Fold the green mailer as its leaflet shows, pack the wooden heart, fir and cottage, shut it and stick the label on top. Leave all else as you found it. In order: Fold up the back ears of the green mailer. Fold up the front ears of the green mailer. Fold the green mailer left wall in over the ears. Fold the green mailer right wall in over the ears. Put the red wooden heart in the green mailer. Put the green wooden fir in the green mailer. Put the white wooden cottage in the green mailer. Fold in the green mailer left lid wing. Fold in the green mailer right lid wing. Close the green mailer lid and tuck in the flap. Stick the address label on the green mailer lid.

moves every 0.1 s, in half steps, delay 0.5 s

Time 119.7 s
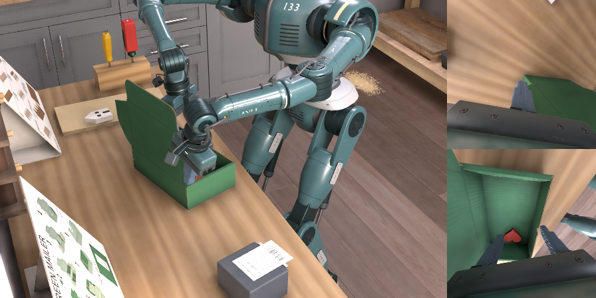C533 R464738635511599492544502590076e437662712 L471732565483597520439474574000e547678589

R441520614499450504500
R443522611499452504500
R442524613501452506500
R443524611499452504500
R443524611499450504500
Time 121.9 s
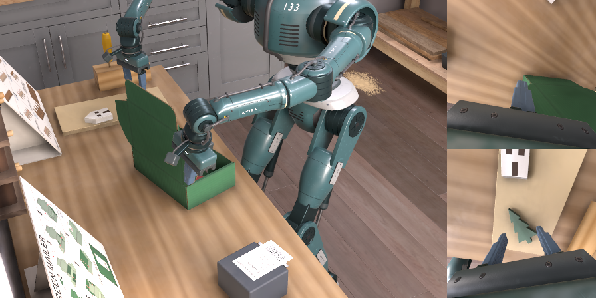C533 R420751718500600500429500570061e443675787 L471732565483597520439474574000e547677589

R500516500
hold
hold
R500500500500500500464
hold
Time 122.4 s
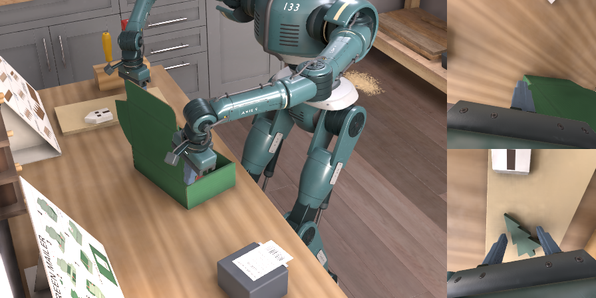C533 R420763718500600500429500571061e441677784 L471732565483597520439474574000e547677589

hold
hold
hold
hold
hold
hold
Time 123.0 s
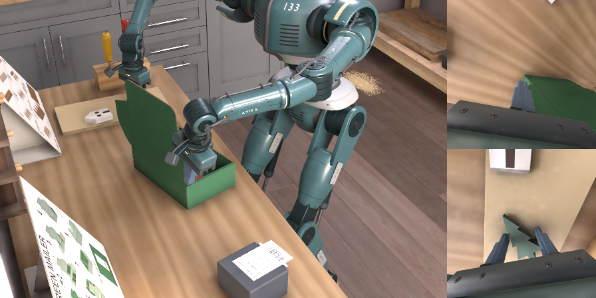C533 R420763718500600500429500571045e441677784 L471732565483597520439474574000e547677589

R500470500
R503440492
R517428463500504500500
R529434431500508500500
R538450406501510498500
R544466397501512498500
R546472391500514500500
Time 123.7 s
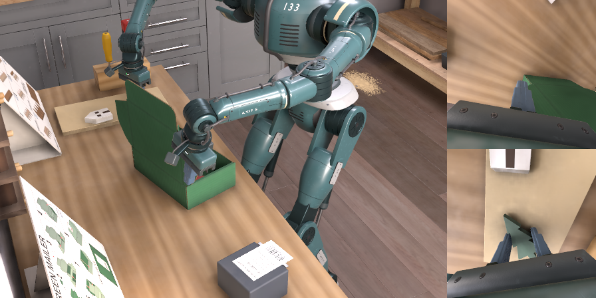C533 R420759718500600500429500571039e442676785 L471732565483597520439474574000e547677589

R546472391500514500500e469474398
R547472389500514500500e476472391
R546474391500512500500e485478392
R547480389500512500500e494482386
R546486391500514500500e503488387
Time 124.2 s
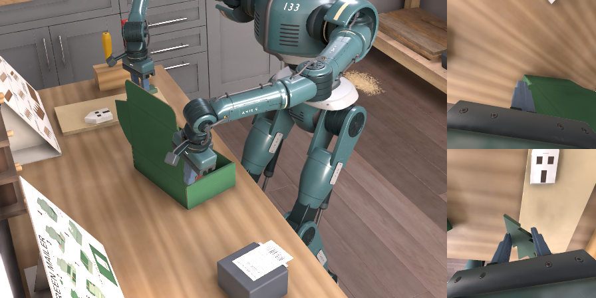C533 R429745696500600500436500577039e433671767 L471732565483597520439474574000e547677589

R545492388497514501500e511496390
R545498388497512501500e520500386
R547500389500512500500
R546500387500514500500
R546500387497514501500
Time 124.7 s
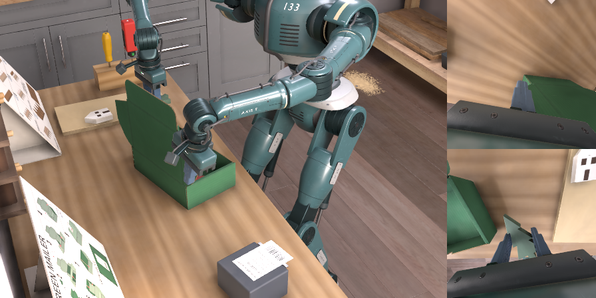C533 R442739667500600501446499584039e430666736 L471732565483597520439474574000e547678589

R543506392497512501500
R538532406499510502500
R530564426499508502500
R515594459
R503610488
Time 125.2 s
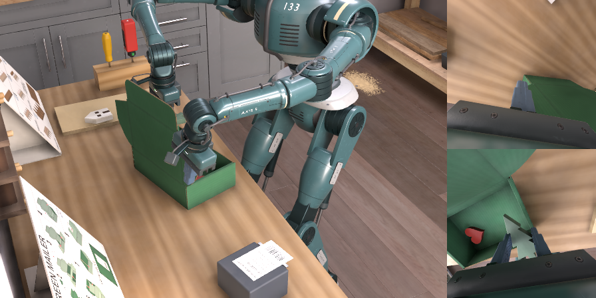C533 R455738637500600501457499590039e439667706 L471732565483597520439474574000e547677589

R497596501
R496570502500500500500
R499540502
R499522502
hold
